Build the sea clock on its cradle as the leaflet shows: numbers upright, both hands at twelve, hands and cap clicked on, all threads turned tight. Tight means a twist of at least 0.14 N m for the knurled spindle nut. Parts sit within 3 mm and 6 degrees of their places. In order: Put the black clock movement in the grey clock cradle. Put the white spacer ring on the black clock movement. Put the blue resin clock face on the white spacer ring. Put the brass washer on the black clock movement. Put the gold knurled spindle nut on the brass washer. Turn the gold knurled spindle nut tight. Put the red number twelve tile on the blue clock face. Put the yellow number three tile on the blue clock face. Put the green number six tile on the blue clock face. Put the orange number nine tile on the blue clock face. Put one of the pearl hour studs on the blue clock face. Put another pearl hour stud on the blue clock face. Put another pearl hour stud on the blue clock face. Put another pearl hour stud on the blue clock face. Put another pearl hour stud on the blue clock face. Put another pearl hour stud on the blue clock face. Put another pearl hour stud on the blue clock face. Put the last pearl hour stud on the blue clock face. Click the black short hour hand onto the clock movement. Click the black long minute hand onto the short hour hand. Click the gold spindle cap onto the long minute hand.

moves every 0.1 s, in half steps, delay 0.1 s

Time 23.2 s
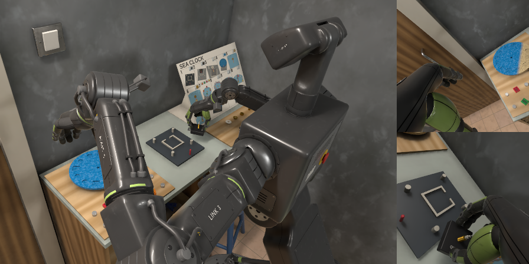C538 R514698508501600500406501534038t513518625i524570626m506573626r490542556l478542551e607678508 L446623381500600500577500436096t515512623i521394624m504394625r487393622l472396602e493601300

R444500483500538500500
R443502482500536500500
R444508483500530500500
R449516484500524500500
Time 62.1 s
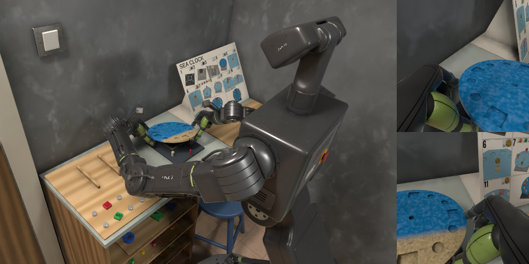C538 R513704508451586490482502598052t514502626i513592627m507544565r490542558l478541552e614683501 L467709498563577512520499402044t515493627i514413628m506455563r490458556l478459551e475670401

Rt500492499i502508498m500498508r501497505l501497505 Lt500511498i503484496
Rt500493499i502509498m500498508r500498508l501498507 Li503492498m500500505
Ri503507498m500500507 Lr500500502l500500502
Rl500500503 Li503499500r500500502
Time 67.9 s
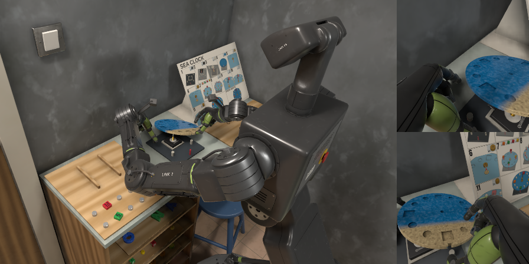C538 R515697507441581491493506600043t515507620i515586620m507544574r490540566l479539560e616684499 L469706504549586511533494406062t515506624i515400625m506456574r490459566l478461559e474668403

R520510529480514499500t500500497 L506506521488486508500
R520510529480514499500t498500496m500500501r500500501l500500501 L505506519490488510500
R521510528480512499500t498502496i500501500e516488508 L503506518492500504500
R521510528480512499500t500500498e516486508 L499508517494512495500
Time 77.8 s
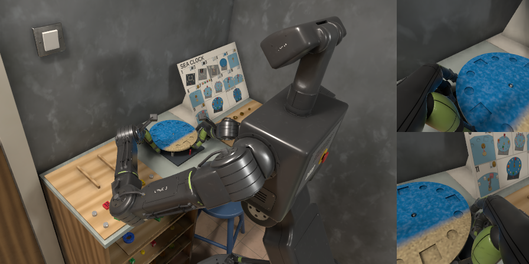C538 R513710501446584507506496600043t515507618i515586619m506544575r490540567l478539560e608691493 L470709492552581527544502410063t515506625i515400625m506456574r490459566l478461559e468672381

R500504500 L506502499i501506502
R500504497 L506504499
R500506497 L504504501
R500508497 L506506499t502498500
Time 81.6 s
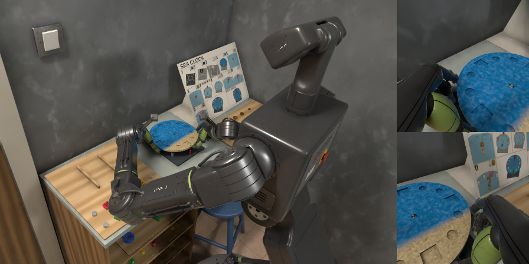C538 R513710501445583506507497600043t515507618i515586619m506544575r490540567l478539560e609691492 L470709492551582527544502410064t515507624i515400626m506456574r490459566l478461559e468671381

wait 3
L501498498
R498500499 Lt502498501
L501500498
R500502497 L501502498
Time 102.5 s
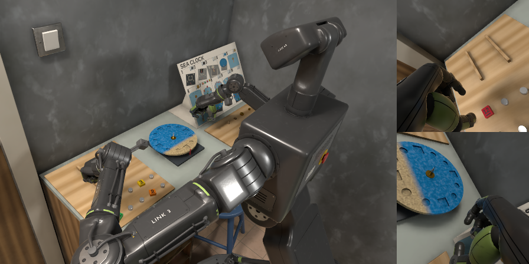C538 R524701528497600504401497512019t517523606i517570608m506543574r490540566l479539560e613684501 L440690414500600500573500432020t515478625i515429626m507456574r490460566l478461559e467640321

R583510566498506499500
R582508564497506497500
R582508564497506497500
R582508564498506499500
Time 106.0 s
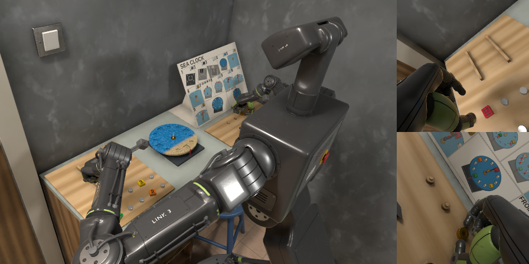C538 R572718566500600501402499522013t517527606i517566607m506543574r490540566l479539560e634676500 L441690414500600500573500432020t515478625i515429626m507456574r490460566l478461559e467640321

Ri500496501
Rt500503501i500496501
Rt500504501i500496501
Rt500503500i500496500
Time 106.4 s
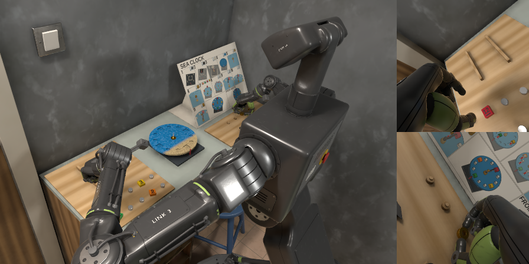C538 R572718566499600501402499522008t517529606i518562607m506543574r490540566l479539560e634676500 L441690414500600500573500432020t515478625i515429626m507456574r490460566l478461559e467640321

Rt500501499i500499499l500500499
Rt501503498i501497498m500500497r500500498l500501498
Rr500500497l501500497
R503500497t501504499i501495499m500500497l501501497
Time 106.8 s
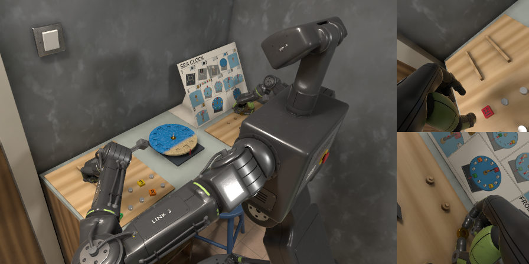C538 R572718566499600501402499522007t517531606i518561607m507543574r490540566l479539559e634676500 L440690414500600500573500432020t515478625i515429626m507456574r490460566l478461559e467640321

R503480497m500500497r500500497
R500458497498498499500m500500497r500500497l501500498
R492436494500486500500m500500497r500500497l500500498
R480432484500472500500
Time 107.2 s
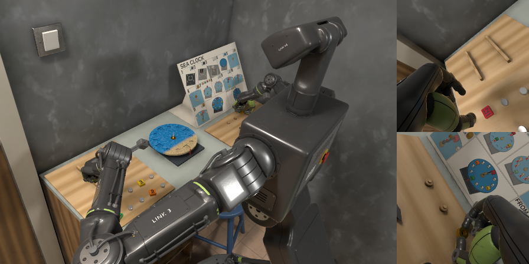C538 R572715566500600500402500521006t518531607i518561608m507543569r490540562l479540556e635674501 L441690415500600500573500432020t515478625i515429626m507456574r490460566l478461559e467640321

R458446466500460500500m500500497r500500497l500500498
R440466451500452500500
R432482444500448500500m500500497r500501498l500501498
R430488440500448500500
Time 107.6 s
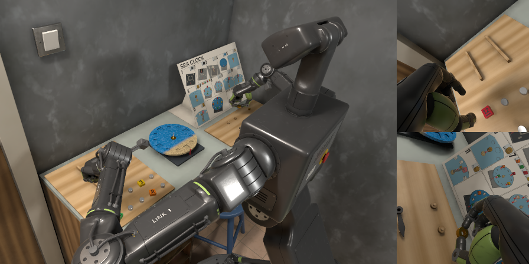C538 R564704559500600500400500493006t518531607i518561608m507544566r491540559l479540553e632670507 L441690415500600500573500432020t515478625i515429626m507456574r490460566l478461559e467640321

R430492440499448502500
R430492440499448502500m500501498r499501499l500501499
R432492441499448502500
R432490441500448500500
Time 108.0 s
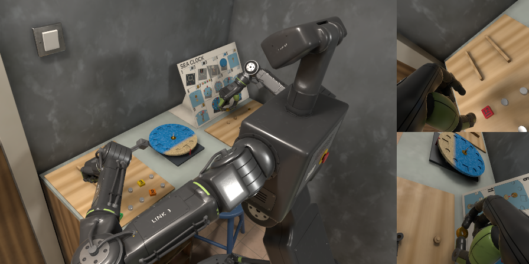C538 R548702547500600500411500455006t518531607i518561608m507544564r490541557l479541552e621671512 L440690415500600500573500432020t515478625i515429626m507456574r490460566l478461559e467640321

R429490442500448500500m500501500r500501499
R429492442499448502500
R430492440499448502500
R430490440500448500500t500503498r500502499e425476516
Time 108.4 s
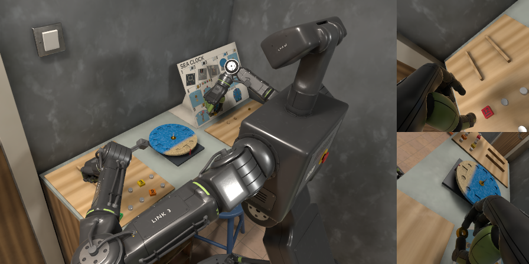C538 R533701535500600500435500424006t518531607i518561608m507545563r490542556l478541551e604671515 L440690415500600500573500432020t515478625i515429626m507456574r490460566l478461559e467640321

R432492441500448500500e427464520
R433492443502448501500e422464513
R432492441499448502500e414466504
R432490441499448502500e409456500
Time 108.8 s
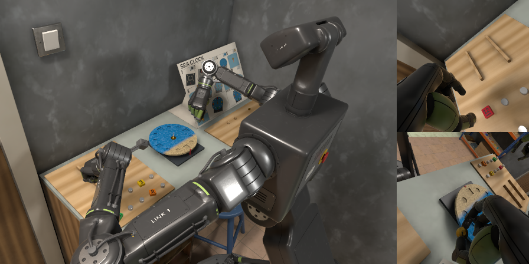C538 R517700522500600500470500405006t518532607i518561608m507545563r490543556l478541551e587665518 L440690415500600500573500432020t515478625i515429626m507456574r490460566l478461559e467640321

R432492441500448500500e404454491
R432492444502450501500e402454481
R435496444500454500500e400462467
R441500449500462500500
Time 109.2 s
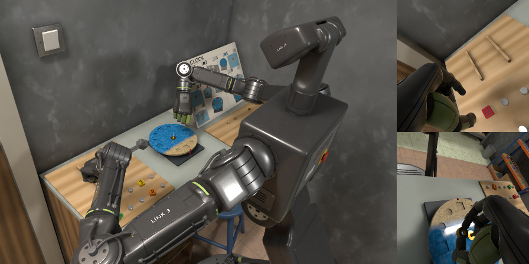C538 R502698510500600500509500400006t518532607i518561608m507545563r490543556l478541551e566656516 L440690414500600500573500432020t515478625i515429626m507456574r490460566l478461559e467640321

R456514462499478502500
R477524478
R494518492
R501506498502500501500
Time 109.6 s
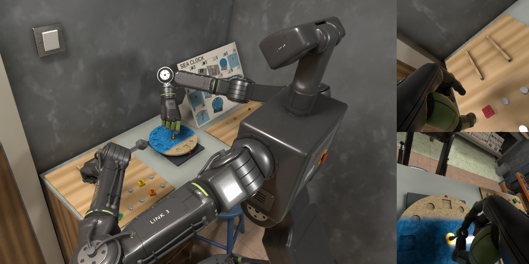C538 R491701501501600499527499404006t518532607i518561608m507545563r490543556l478541551e552653509 L440690414500600500573500432020t515478625i515429626m507456574r490460566l478461559e467640321

hold
hold
R503508503497500503500
R505518504493500505500
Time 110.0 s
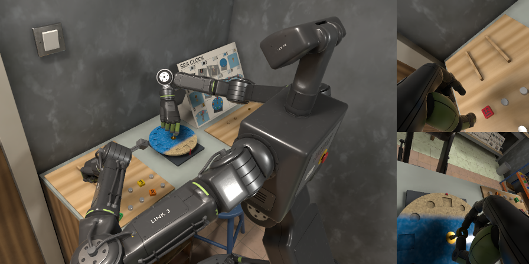C538 R491702501500600500527500404006t518532607i518561608m507545563r490543556l478541551e552653508 L440690414500600500573500432020t515478625i515429626m507456574r490460566l478461559e467640321

R505526504
R504526501
R503522500
R501516498
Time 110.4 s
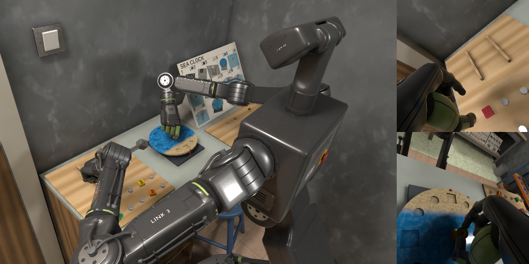C538 R491708502498600497527497404006t518532607i518561608m507545563r490543556l478541551e552655507 L440690414500600500573500432020t515478625i515429626m507456574r490460566l478461559e467640321

R503510500
hold
hold
R504498501504520498500i501494497
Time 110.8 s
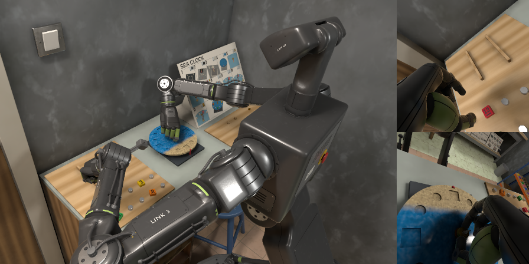C538 R491710501498600497527497404006t518532606i518561608m507545563r490543556l478541551e552656507 L440690414500600500573500432020t515478625i515429626m507456574r490460566l478461559e467640321

R502496501505544497500t500504498i501493496
R503498503503572497500
R503498503500596500500e590538535
R505496504500608500500
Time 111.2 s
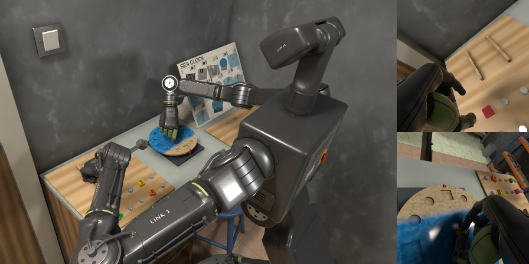C538 R491710502500600500497500400006t517532606i518561608m507545563r490543556l478541551e560660510 L440690414500600500573500432020t515478625i515429626m507456574r490460566l478461559e467640321

R506496502499610502500
R506498502499608502500
R504498501499606502500e575532500
R504496501499604502500
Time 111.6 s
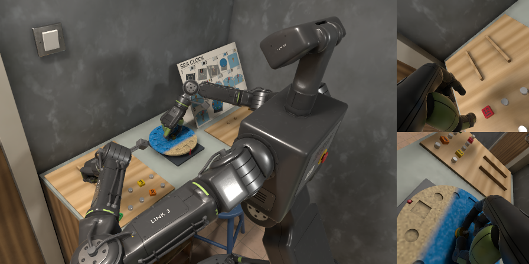C538 R491710502501600500426501433006t517532606i518561608m507545563r490543556l478541551e581667515 L440690414500600500573500432020t515478625i515429626m507456574r490460566l478461559e467640321

R506496499499602502500
R506498499500602500500e518540471
R504498498500602500500
R504496498502606501500
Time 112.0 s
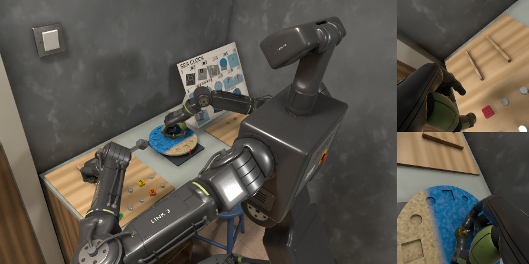C538 R492710502501600500400500493006t517532606i518561608m507545563r490543556l478541551e590675511 L440690414500600500573500432020t515478625i515429626m507456574r490460566l478461559e467640321

R504496498502608501500
R504496498500610500500
R504496498500610500500
R503496497500584500500
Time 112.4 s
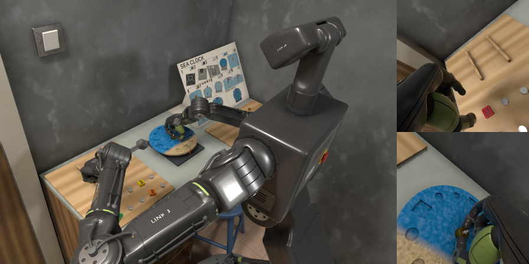C538 R492710502500600500432500573006t517532607i518561608m507545563r490543556l478541551e581684499 L440690414500600500573500432020t515478625i515429626m507456574r490460566l478461559e467640321

R501496498501540498500
R503496500501510498500
hold
Rt500504498i501493497
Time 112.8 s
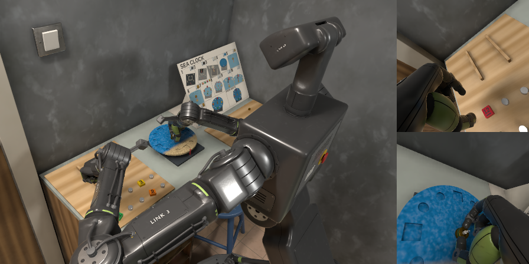C538 R492710502500600500464500593006t517532607i518561608m507545563r490543556l478541551e573687492 L440690414500600500573500432020t515478625i515429626m507456574r490460566l478461559e467640321

R503496500500494500500t500502499i501497499
R501496498500488500500t500499500i500501500
R501498498500458500500t500497501i500502500e527490530
R500498500500418500500t500496500i500504500
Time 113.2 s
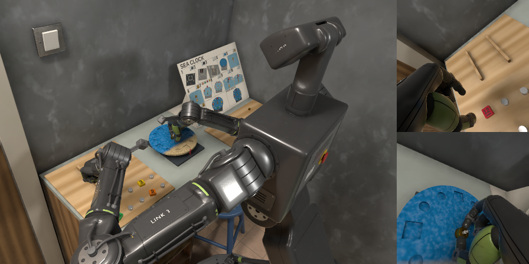C538 R492710502500600500460500592007t517531607i518562608m507545563r490543556l478541551e574687492 L440690414500600500573500432020t515478625i515429626m507456574r490460566l478461559e467640321

R502498501500394500500
R503498500499388502500
R503498500499390502500i499501500m500499505r500498504l500499502
R502498501499394502500m500499506l500498505
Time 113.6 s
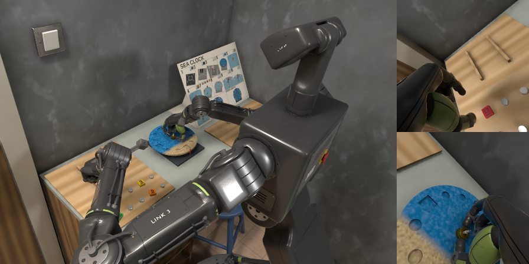C538 R492710502501600500410501543013t517527607i518565608m507545563r490543556l478541551e586681505 L440690414500600500573500432020t515478625i515429626m507456574r490460566l478461559e467640321

R502496501499396502500m500500506r500498507l500499504
R502496501497398503500m500500506r500500504
R502498501499402502500m500499505r500500504l501500502e464458525
R500498500499400502500l500500502
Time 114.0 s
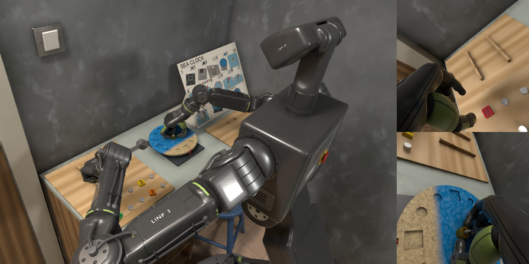C538 R492710502501600501403501476013t517527607i517566608m507544569r490541562l478540555e588671514 L440690414500600500573500432020t515478625i515429626m507456574r490460566l478461559e467640321

R500496500499398502500r500500502
R501496498499392502500m500500501l500500502
R500498497500388500500r500499501
R500498497500388500500r500499501e384448467
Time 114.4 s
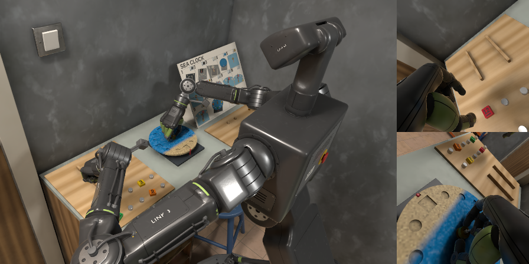C538 R492710502500600500455500411012t517527607i517566608m507543574r490541565l478540558e573664515 L440690415500600500573500432020t515478625i515429626m507456574r490460566l478461559e467640321

R501496498501392498500r500499501
R503496500501428498500l501499501
hold
hold
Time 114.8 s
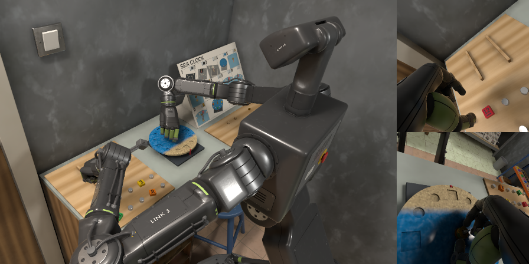C538 R491710501500600499525500403012t517527607i517566608m507543574r490540566l478540559e552654508 L440690414500600500573500432020t515478625i515429626m507456574r490460566l478461559e467640321

R506498502500500500500
hold
hold
R501498498500504500500t500505500i501495500
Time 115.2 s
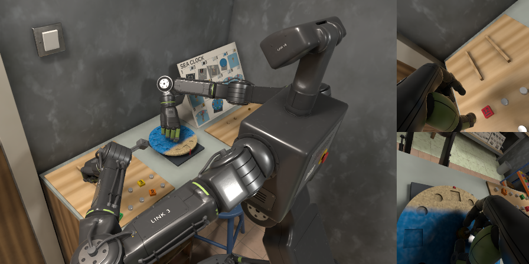C538 R491710502500600499527499404012t517527607i517566608m507543574r490540566l479539560e552654507 L440690415500600500573500432020t515478625i515429626m507456574r490460566l478461559e467640321

R500496500500506500500
R502498501500510500500
R504498501502514501500i500500499
R504498501500524500500t500500498i500497498
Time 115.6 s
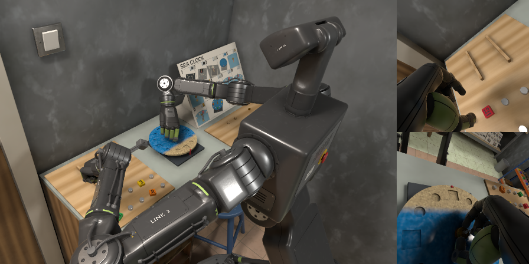C538 R491710502500600499522499403007t517531607i518562608m507543574r490540566l479539560e553655508 L440690414500600500573500432020t515478625i515429626m507456574r490460566l478461559e467640321

R503498500500538500500t501502498i501495498m500500497r500500498l500500498
R503498500500566500500t501504497i501493497r500500497
R503498503500592500500m500500497l501500497e590532535
R505498504499604502500t501506498i501493498m500500497r500500497
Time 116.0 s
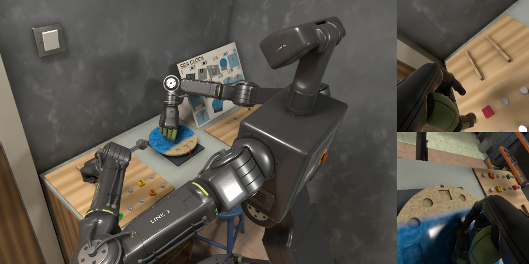C538 R491710501500600500491500400006t518531606i518561608m507543572r490540564l479539558e561659512 L440690414500600500573500432020t515478625i515429626m507456574r490460566l478461559e467640321

R506498502499606502500m500500497r500500497l501501497
R507498501499606502500i501493497m500500497r500500497
R506500499499604502500m500500497r500500497l500500498e572542491
R506500499500600500500t500504498m500500497r500500497l500500498e552548478
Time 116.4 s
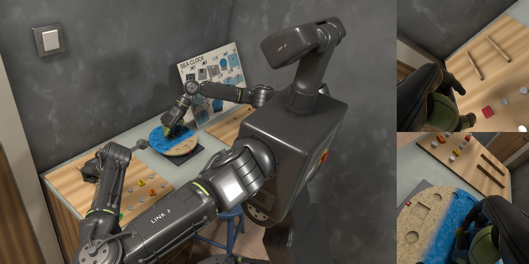C538 R491710502500600500423500436006t518532606i518561608m507543568r491540561l479540555e582665517 L440690414500600500573500432020t515478625i515429626m507456574r490460566l478461559e467640321

R506500499500598500500i501494497m500500497l500500498
R504500498500600500500m500500497r499501498l500501498
R504500498500606500500m500501498
R504500498500608500500l500501499
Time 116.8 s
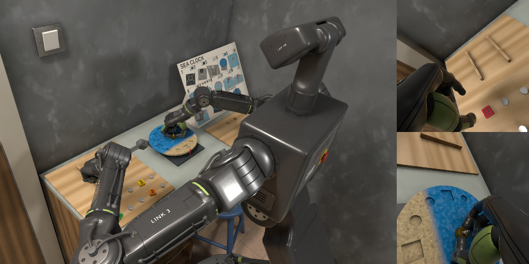C538 R492710502500600500400500505006t517532606i518562608m507544564r490540558l479540552e590674512 L440690414500600500573500432020t515478625i515429626m507456574r490460566l478461559e467640321

R503500497500608500500m500501499r500501499l500501499
R503500497501608498500
R503498497501606498500
R503498497501576498500r500502499
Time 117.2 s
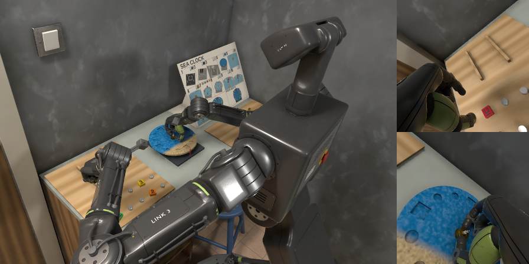C538 R492710502499600499434500575006t517532606i518561608m507545563r490541557l478541551e581683500 L440690414500600500573500432020t515478625i515429626m507456574r490460566l478461559e467640321

R503498497501534498500
hold
hold
hold
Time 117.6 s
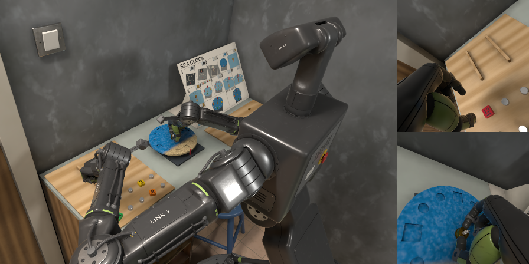C538 R492710502499600500464500593006t517532606i518562608m507545563r490543556l478541551e573686493 L440690414500600500573500432020t515478625i515429626m507456574r490460566l478461559e467640321

hold
R503498500500492500500t501502499i501496498
R503500500500478500500t500501500i500499500
R502500501500442500500t500498500i500502500
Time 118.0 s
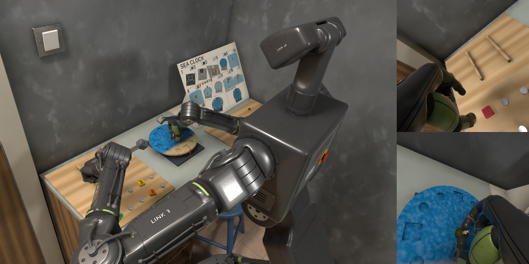C538 R492710502500600500461500592006t517532606i518562608m507545563r490543556l478541551e574686494 L440690414500600500573500432020t515478625i515429626m507456574r490460566l478461559e467640321

R502500501500408500500t499496500i499504500
R503498503500390500500
R503496503500386500500e557450570
R502496501499390502500i500501500m500499503r500499502l500499501
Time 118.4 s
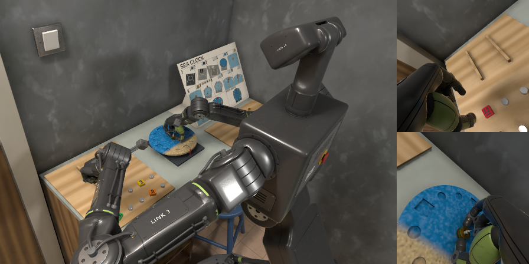C538 R492711502501600500416501554012t517528606i517565608m507545563r490543556l478541551e585682504 L440690414500600500573500432020t515478625i515429626m507456574r490460566l478461559e467640321

R500496503499396502500m500499507r500499504l500499503
R500496503497400503500i500500499m500498507r500497505l501497504
R500496503497402503500m500500506r500499506l501499505
R502496501499400502500m500500505
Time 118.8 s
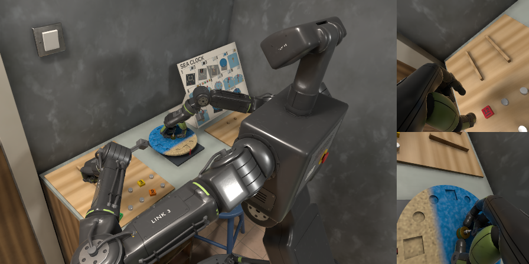C538 R492711502501600500402501478012t517528606i517566608m507543569r490541560l478540554e589671514 L440690414500600500573500432020t515478625i515429626m507456574r490460566l478461559e467640321

R500496500499398502500r500500504l500500502
R500496500499396502500l500500502
R500496500500392503500
R501496498502388501500r500500501l500500502e390452477
